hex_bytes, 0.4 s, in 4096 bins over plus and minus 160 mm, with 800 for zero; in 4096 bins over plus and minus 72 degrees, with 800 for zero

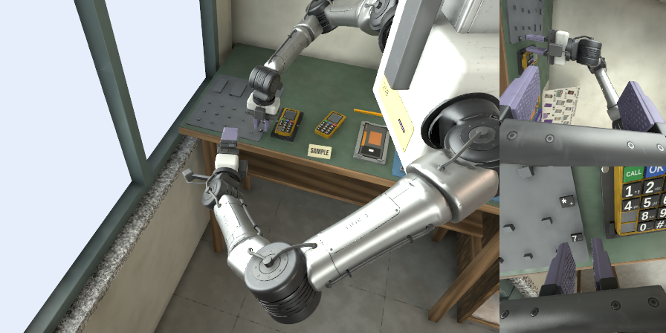R 53 883 988, 0 100 0, 95 0 -32, 23. L -39 742 741, 9 0 100, 0 -100 0, 94. Base. Camera 1787, 1 74 67, 100 -1 0

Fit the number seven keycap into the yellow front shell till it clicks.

7ED7D482E800800800C16800800800800800800000800800800
